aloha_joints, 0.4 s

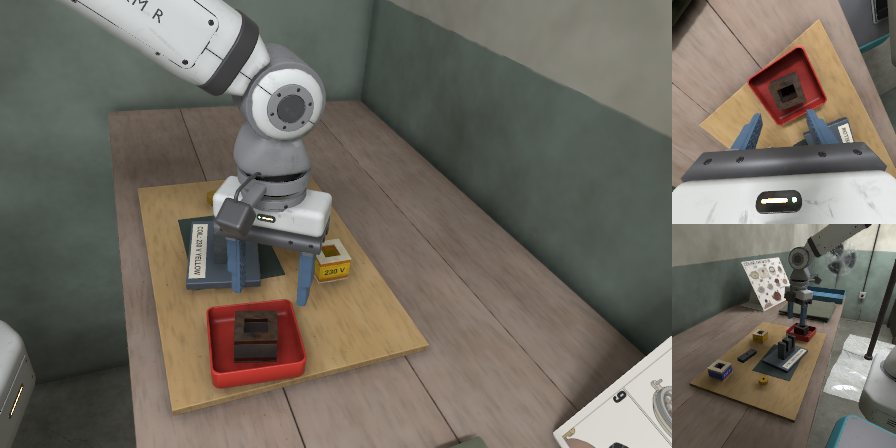R joints -14 10 116 0 54 -56, 477 99 927, 1 0 -100, -94 35 -1, 64. Torso joints 378. Camera 438 -328 1305, 20 81 -56, 98 -17 10
[-0.237, 0.170, 2.025, -0.007, 0.943, -0.971, 0.58, 0.378]

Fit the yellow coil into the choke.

[-0.294, 0.237, 1.906, -0.009, 0.998, -0.618, 0.58, 0.378]
